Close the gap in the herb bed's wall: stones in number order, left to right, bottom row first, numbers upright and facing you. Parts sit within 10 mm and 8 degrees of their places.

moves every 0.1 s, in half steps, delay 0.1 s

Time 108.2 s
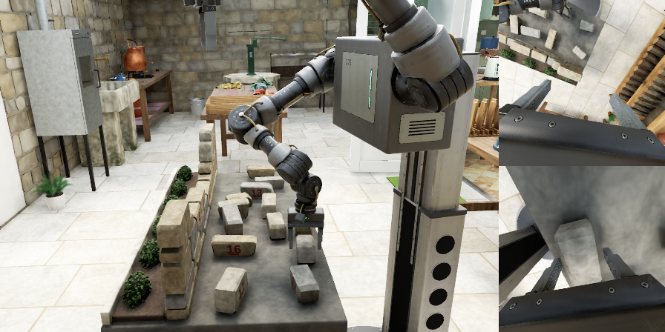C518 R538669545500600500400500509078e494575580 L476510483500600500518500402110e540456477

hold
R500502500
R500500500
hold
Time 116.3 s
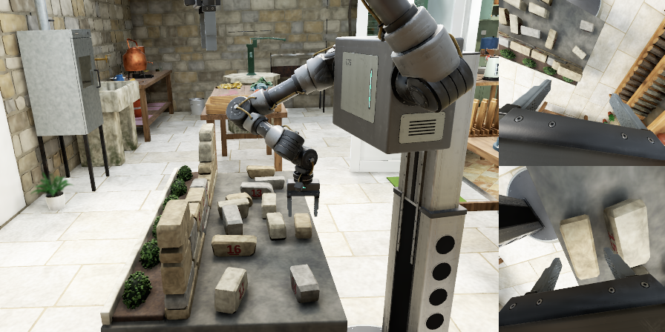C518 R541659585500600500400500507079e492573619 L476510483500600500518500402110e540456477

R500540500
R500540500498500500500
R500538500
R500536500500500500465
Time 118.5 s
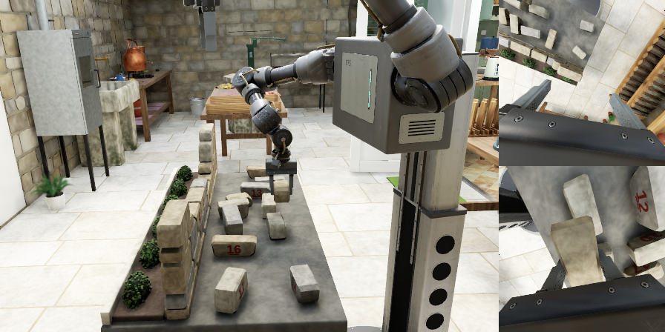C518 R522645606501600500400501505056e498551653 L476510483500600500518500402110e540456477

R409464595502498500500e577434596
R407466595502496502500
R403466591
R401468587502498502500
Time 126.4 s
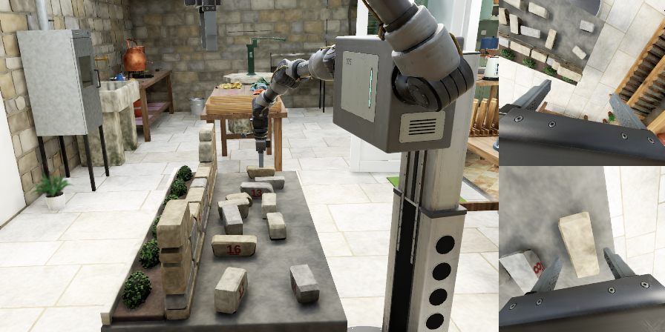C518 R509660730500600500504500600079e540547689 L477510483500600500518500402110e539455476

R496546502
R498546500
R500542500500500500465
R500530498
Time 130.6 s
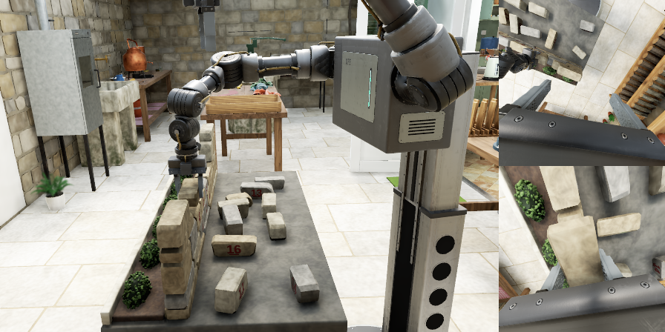C518 R448625550501600498600499500056e480532600 L476510482500600500518500402110e539455476

R496508502
hold
hold
hold
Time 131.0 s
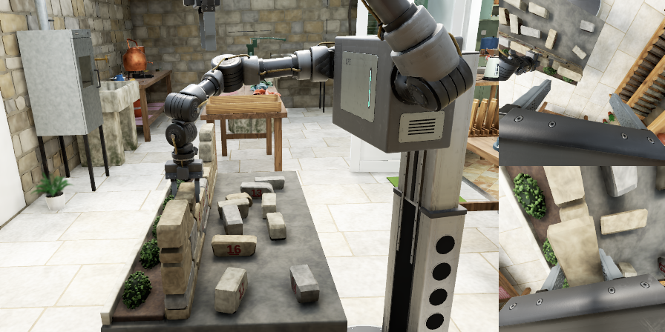C518 R446627550500600497600500500056e480534596 L476510483500600500518500402110e539455476

hold
R502506492500502500500
R505518484
R505524478
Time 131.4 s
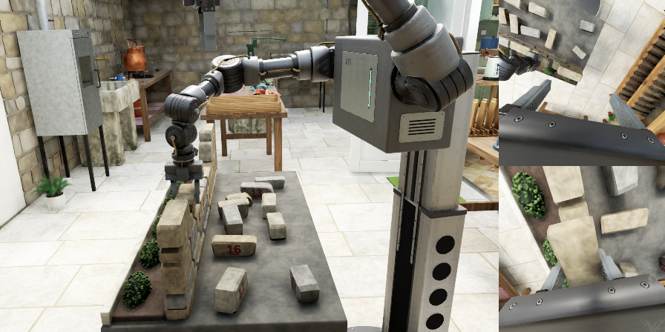C518 R446629549500600498600500499056e480535596 L476510483500600500518500402110e539455476

R501520478
R501512484
R502510494500500500520
R502506500
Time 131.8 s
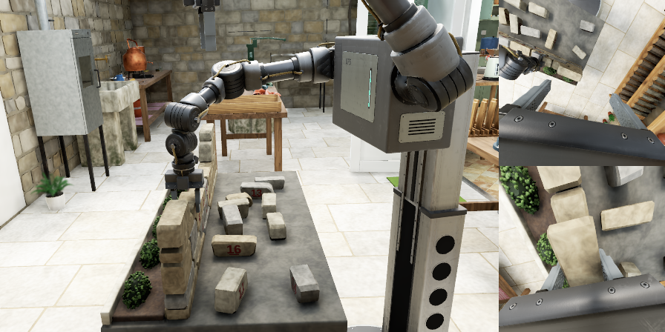C518 R447633545500600498600500499056e481539591 L476510483500600500518500402110e539455476

hold
R502506500
hold
hold
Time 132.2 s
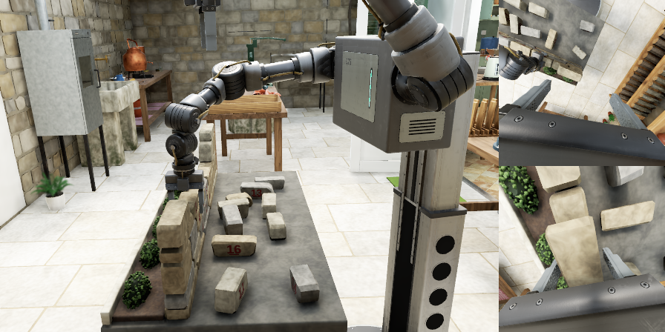C518 R447634545500600497600500499076e481540590 L476510483500600500518500402110e539455476

hold
hold
hold
hold
R500478500
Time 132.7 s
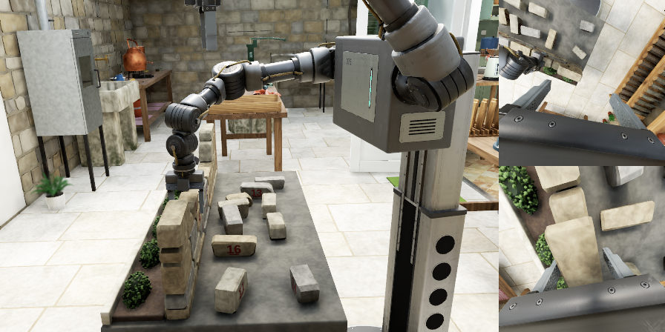C518 R447634545500600497600500499076e481540590 L476510483500600500518500402110e539455476

R500450502
R502416504500494500500
R506398508500486500503e497420524
R519406519500474500500e498416540
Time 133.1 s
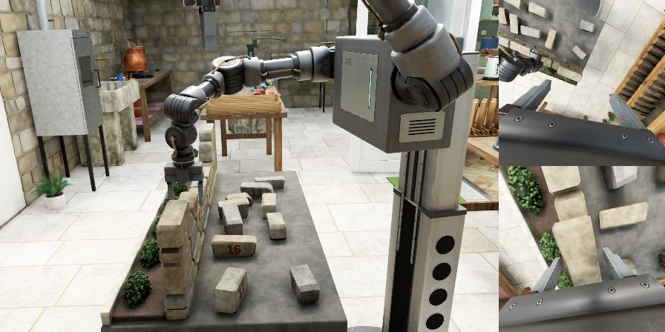C518 R447625545500600497600500501076e481534593 L476510483500600500518500402110e539455476

R538432534500460500500
R561476553500442500500
R579510568500426502500
R592536579500412502500
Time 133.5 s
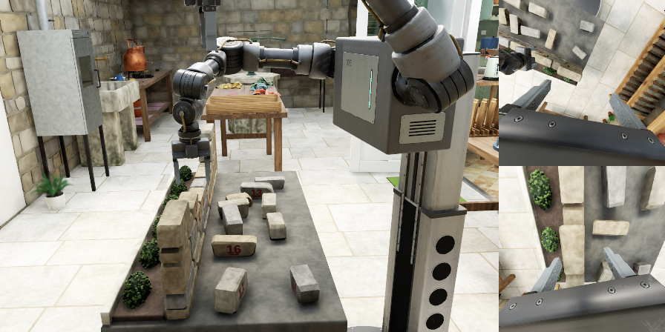C518 R454611551500600497596501528079e481521604 L476510482500600500518500402110e540456477

R594542581502404500500
R594544577502400500500e512506575
R590540573502400500500e514510569
R588540571500400500500e515512563 Le500500500
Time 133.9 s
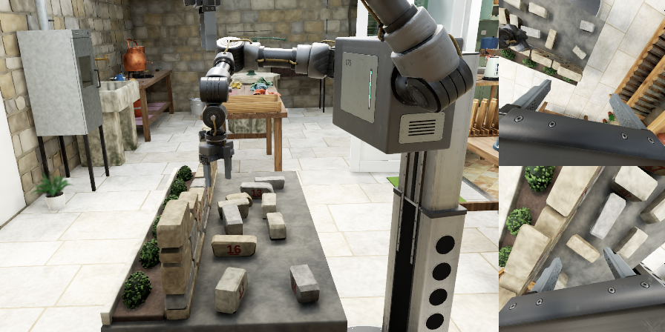C518 R473619568500600498559502581079e482522622 L476510483500600500518500402110e540456477

R586540573500400500500
R582540574500398502500
R578544576502400502500
R570548580502400500500
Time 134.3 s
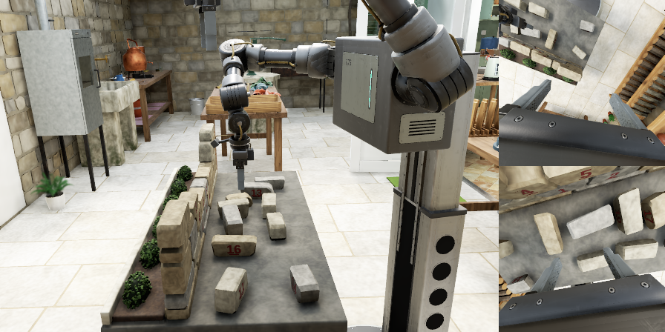C518 R488626581500600498500502600079e486525635 L476510483500600500518500402110e540455477

R564554587502398500500e544560586
R553560597500398500500e563566605
R545566604500400500500e580568614
R540570610500406500500
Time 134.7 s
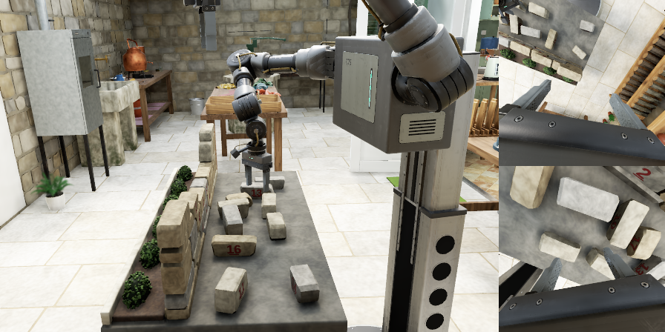C518 R503638600500600499428501569079e494536652 L476510482500600500518500402110e540455477

R539568606500416500500
R531556590500434502500e584528576
R526544571502452502500e571524558
R518530547502474502500
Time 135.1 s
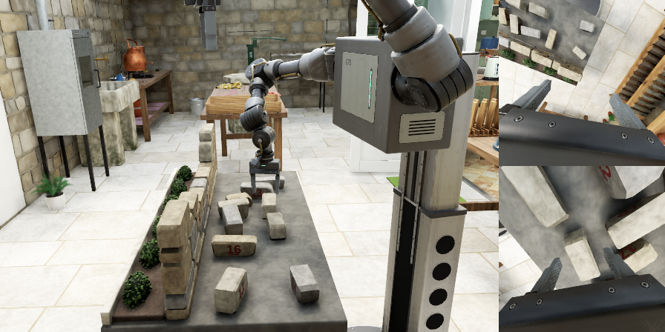C518 R511652622500600499402501518079e512546672 L476510483500600500518500402110e540456477

R509516526500490500500
R503506510
R502502504
hold
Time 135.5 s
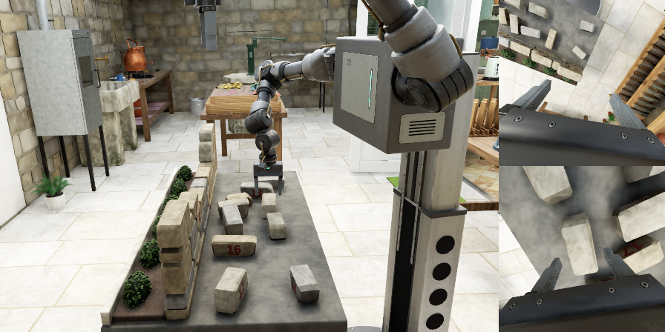C518 R513656629500600500400500506079e519547677 L476510483500600500518500402110e540456477

R500500500
hold
R500510498
R500528498
R502544500
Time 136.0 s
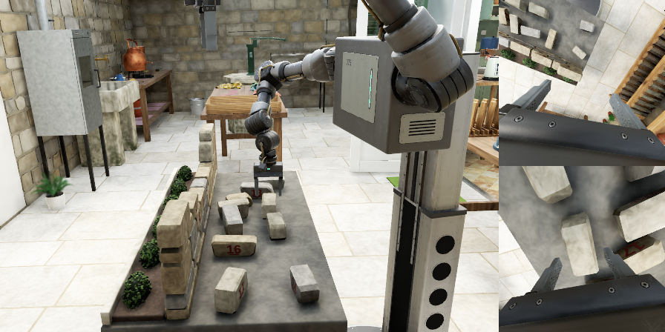C518 R513658629500600500400500506079e519548677 L476510483500600500518500402110e540456477

R500548500
R500550500
R500550500
R502540500500500500465
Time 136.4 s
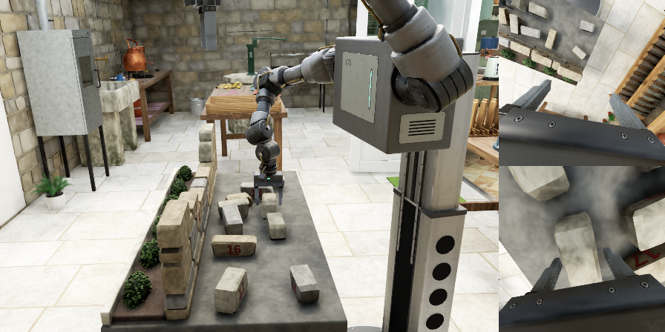C518 R514668629500600500400500506079e518554675 L476510483500600500518500402110e540456477

R502522500
R500508498
hold
hold
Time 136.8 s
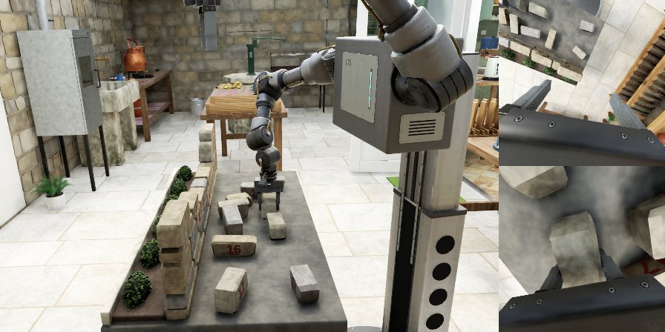C518 R514672629500600500400500506056e517557673 L476510483500600500518500402110e540456477

hold
hold
R500474498
R496446496
R485412483
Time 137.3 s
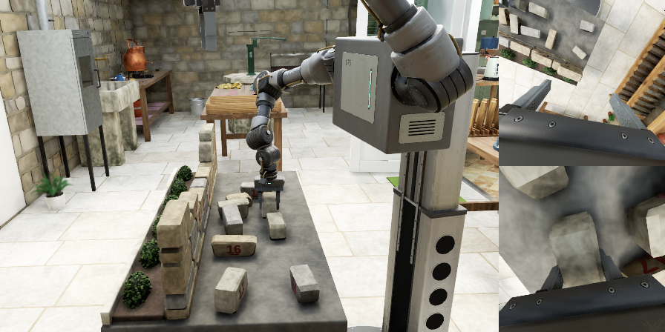C518 R514670629500600500400500506056e517557673 L476510483500600500518500402110e540456477

R474388467e478442497
R455384442e453442476
R438398423500498500500e432450450
R423418408498496500500e422458430
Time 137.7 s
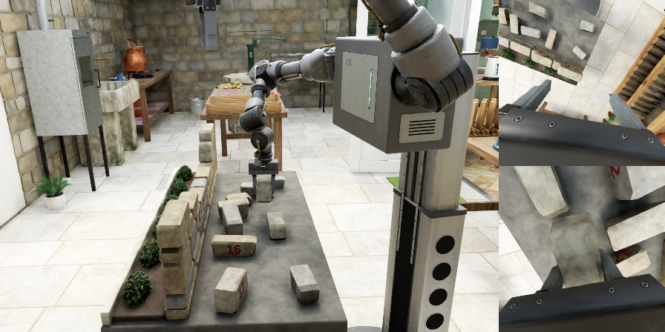C518 R507650621500600500400500506056e514547673 L477510483500600500518500402110e540456477

R415432401
R407442405498496502500
R398446411
R388452420498496502500
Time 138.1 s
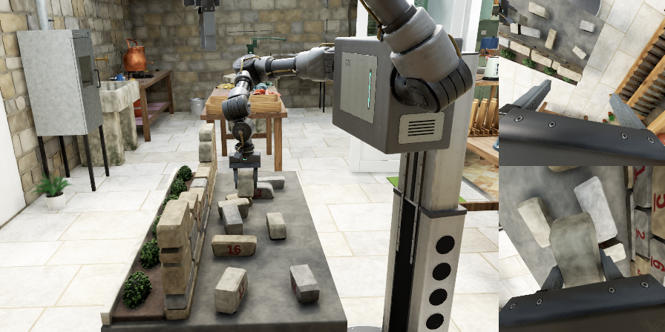C518 R489638602500600499400500503056e498539657 L476510483500600500518500402110e540456477

R381456430e450470415
R375464441498498502500e456474420
R374468449498498502500e464480422
R388472462e470484428
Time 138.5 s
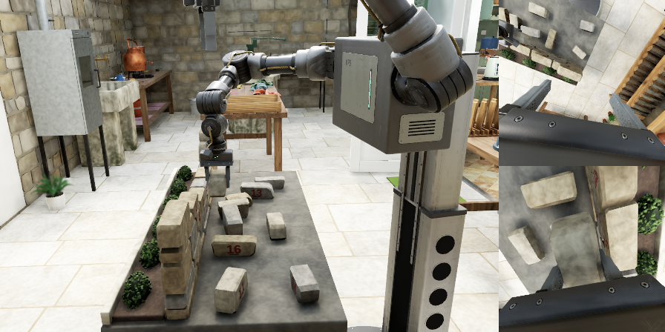C518 R465631588501600498400501502056e488534641 L476510483500600500518500402110e540456477

R407476473500498502500e477484435
R439484485
R464486490
R488490497500500502500
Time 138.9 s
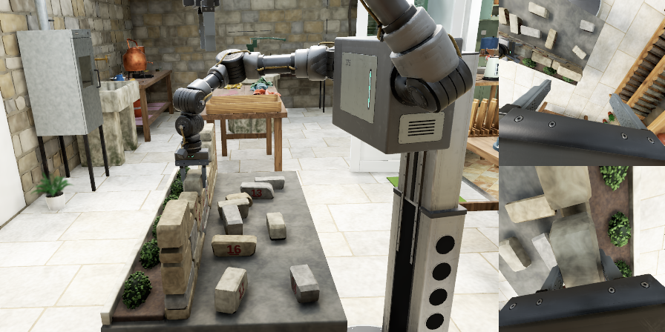C518 R448628583501600497400501500056e483532627 L476510483500600500518500402110e540456477

hold
hold
hold
hold
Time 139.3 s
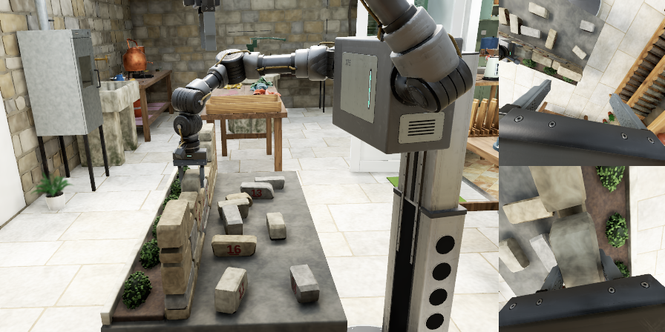C518 R447628583500600497400500501056e483532626 L476510483500600500518500402110e540456477

hold
hold
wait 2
R502504492
R503516484
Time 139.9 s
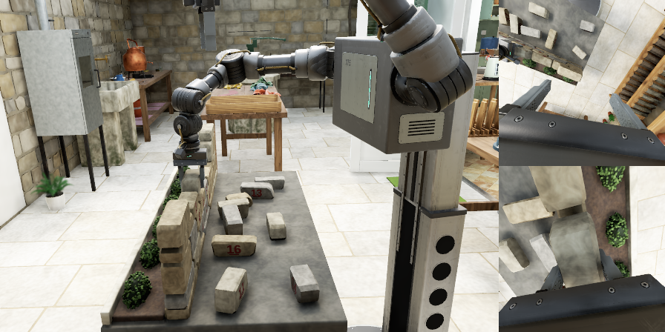C518 R447628583500600497400500501056e483532626 L476510483500600500518500402110e540456477

R503524480
R503520480
R503512486
R502508494500500500520
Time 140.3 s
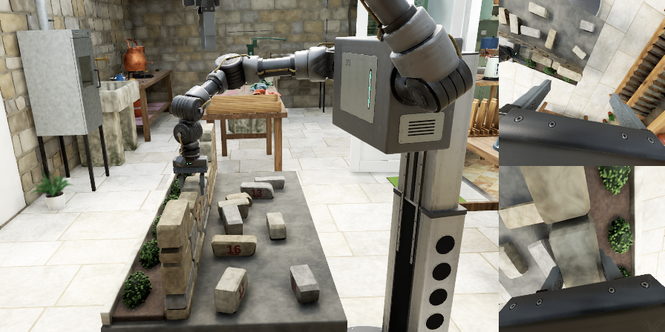C518 R447634579500600497400500501056e482536622 L476510483500600500518500402110e540456477

R502504500
hold
hold
hold
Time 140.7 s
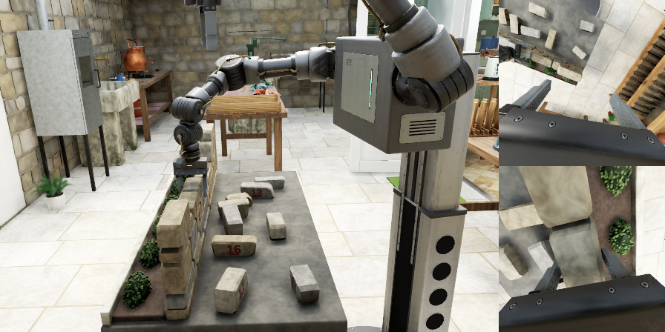C518 R447635578500600497400500501076e482537621 L477510483500600500518500402110e540456477

hold
R502500500
hold
hold
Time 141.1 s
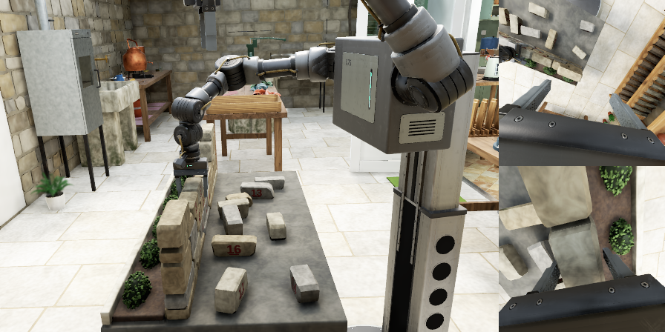C518 R447635579500600497400500501076e482537621 L476510483500600500518500402110e540456477

hold
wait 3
R500500502
hold
hold
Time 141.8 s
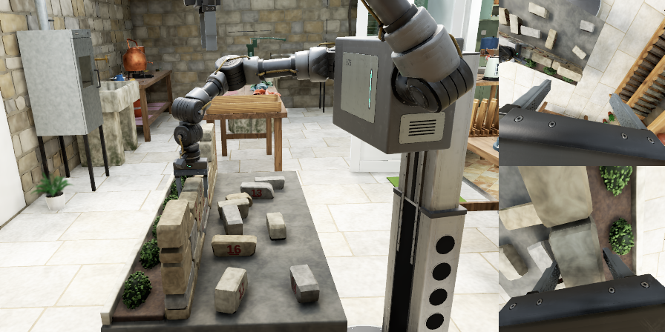C518 R447635579500600497400500501076e482537621 L476510483500600500518500402110e540456477

hold
R500476500
R500448502
R500414502500504500500
R506398508500512500497
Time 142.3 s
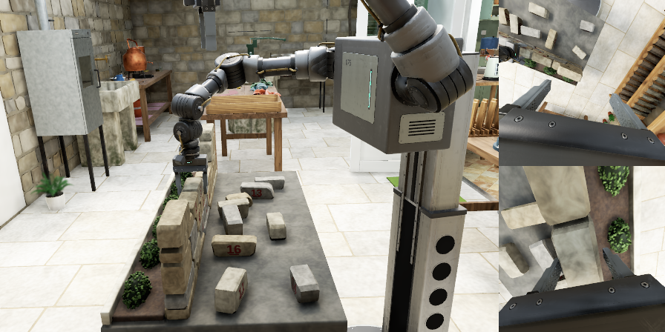C518 R447630579500600497400500501076e482534623 L476510483500600500518500402110e540456477

R515410521500524500500e512432537
R532444540500538498500e517450551
R551492563500556496500
R562532579502572496500
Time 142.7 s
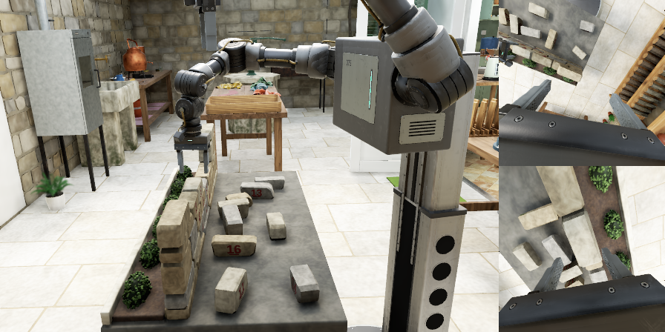C518 R450613583499600497401500517073e485522630 L476510483500600500518500402110e540456477

R571558590502588496500
R575564592502596498500
R577566594502598498500
R576566588502592500500e556542583
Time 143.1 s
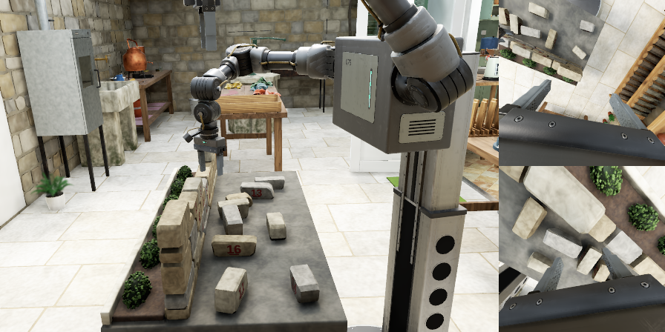C518 R464623601500600499427501569073e492529649 L476510483500600500518500402110e539455477

R568576580502582500500e553548567
R557586567502568500500e547554553
R536590544500544498500
R519582523
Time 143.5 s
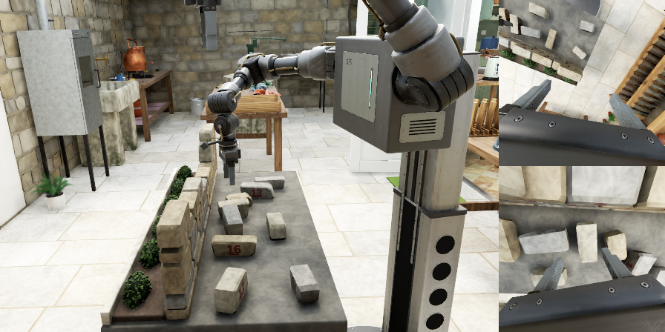C518 R476636616500600500472500596073e503540664 L477510483500600500518500402110e539455477

R506558508500504500500
R502532500
R500512498
hold
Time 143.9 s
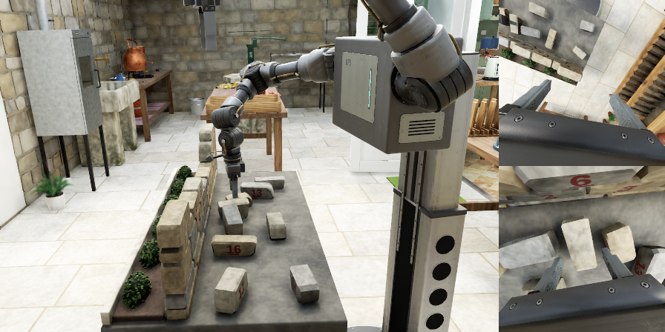C518 R480651620501600500486500599073e505547664 L476510483500600500518500402110e540456477

hold
hold
hold
R500514500500500500496
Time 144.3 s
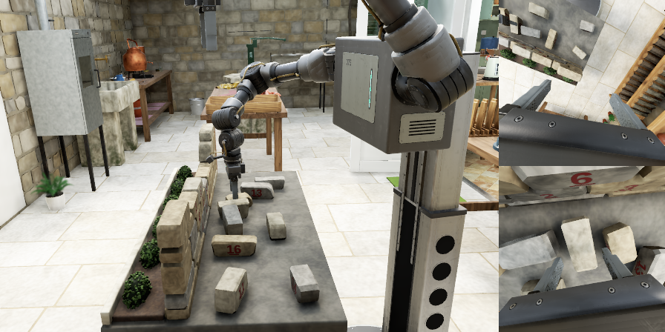C518 R480652620500600500486500599073e505547664 L476510483500600500518500402110e540456477

R502530500
R502540500
R502540498
R502538498
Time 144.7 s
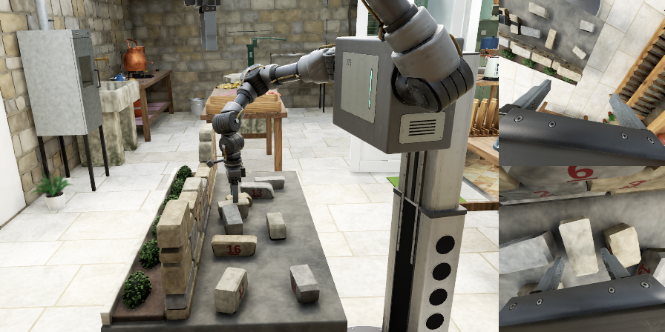C518 R480655620500600500486500599069e504550663 L476510483500600500518500402110e540456477

R500538500
R500538500
R500536500500500502475
R500526500
